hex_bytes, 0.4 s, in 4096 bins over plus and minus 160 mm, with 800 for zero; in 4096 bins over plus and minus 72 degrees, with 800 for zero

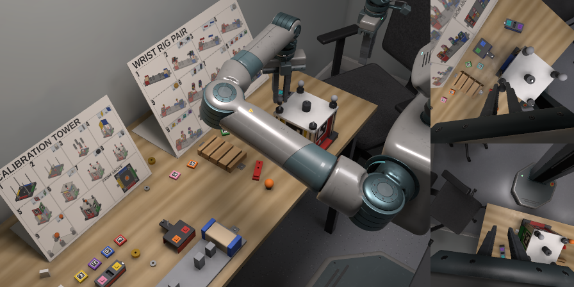R 464 1018 1380, -1 100 0, -53 0 -85, 32. L 178 1070 1245, 0 100 0, 99 0 11, 20. Base. Camera 1275, -2 71 70, 100 3 0

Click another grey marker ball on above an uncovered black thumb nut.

800800800800800800C0380D80D842806811800FF9800800800
